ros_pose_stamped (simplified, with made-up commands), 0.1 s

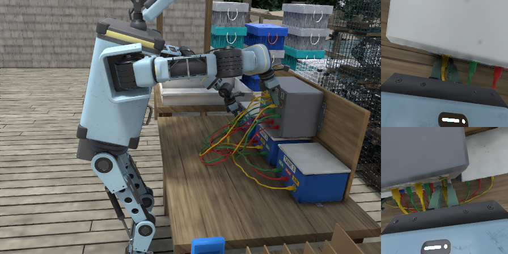R 642 -93 316, 42 0 -91, 1 -100 1, 14. L 631 381 51, 45 0 -89, 0 -100 0, 14. Base. Camera 70 -1358 738, 14 91 -38, 99 -14 3
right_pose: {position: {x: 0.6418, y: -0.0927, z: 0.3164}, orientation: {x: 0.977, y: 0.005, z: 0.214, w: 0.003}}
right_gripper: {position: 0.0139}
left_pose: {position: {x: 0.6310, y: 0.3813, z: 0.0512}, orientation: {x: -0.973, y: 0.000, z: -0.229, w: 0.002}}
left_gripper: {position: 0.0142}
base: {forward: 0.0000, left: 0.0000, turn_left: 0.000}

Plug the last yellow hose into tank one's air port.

right_pose: {position: {x: 0.6386, y: -0.0933, z: 0.3163}, orientation: {x: 0.978, y: 0.004, z: 0.210, w: 0.005}}
right_gripper: {position: 0.0000}
left_pose: {position: {x: 0.6485, y: 0.3805, z: 0.0534}, orientation: {x: -0.968, y: 0.000, z: -0.250, w: 0.001}}
left_gripper: {position: 0.0000}
base: {forward: -0.0004, left: 0.0000, turn_left: -0.001}
